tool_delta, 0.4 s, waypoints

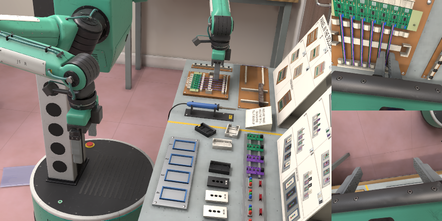R -183 693 961, 0 100 0, 16 0 99, 110. L 225 811 1605, 0 100 0, 16 0 99, 7. Base. Camera 1621, 2 52 85, 100 -3 0

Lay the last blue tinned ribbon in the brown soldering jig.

R500500500500500500500 L473526479501499500504 B500500500
